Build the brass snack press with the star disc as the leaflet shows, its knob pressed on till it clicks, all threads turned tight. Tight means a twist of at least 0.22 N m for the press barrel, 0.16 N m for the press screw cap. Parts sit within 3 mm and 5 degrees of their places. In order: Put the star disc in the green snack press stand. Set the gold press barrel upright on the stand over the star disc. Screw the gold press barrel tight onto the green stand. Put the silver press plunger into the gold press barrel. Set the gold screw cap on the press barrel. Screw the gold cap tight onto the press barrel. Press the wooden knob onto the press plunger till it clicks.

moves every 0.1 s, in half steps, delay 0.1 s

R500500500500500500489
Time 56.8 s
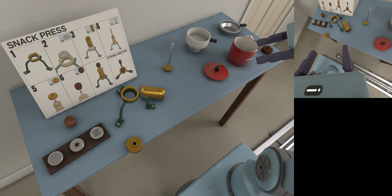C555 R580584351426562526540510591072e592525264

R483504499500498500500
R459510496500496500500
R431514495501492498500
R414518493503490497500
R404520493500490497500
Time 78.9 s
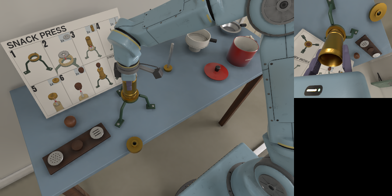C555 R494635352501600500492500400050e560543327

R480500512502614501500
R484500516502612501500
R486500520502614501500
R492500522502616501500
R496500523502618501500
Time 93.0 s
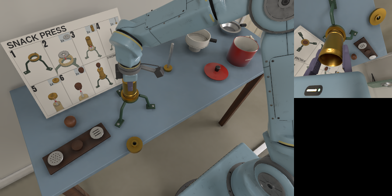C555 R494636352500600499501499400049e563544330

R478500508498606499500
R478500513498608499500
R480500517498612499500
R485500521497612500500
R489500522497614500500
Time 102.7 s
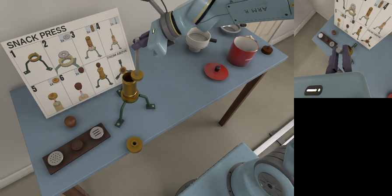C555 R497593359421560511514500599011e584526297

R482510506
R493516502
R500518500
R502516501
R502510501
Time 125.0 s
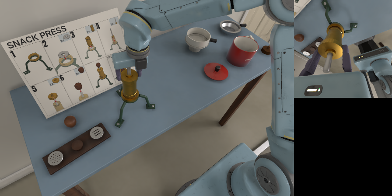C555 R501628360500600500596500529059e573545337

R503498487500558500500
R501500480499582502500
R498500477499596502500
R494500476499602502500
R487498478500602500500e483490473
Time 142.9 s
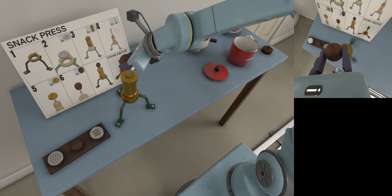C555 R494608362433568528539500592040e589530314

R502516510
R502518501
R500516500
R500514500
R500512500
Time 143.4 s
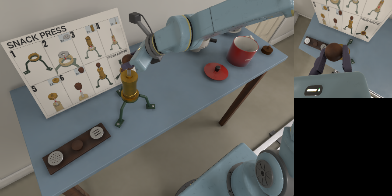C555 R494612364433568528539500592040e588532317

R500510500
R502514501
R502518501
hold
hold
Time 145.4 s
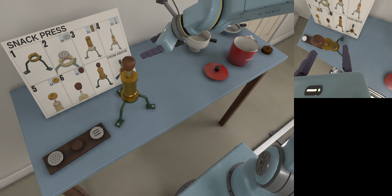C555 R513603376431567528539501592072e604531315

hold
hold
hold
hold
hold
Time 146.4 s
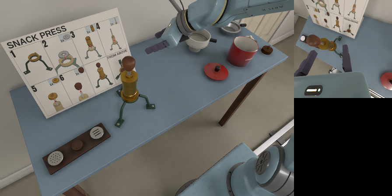C555 R515602379432567528539501592072e605531316

hold
hold
hold
hold
hold
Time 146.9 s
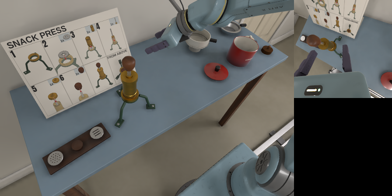C555 R515602379432567528539501592072e605531316

done
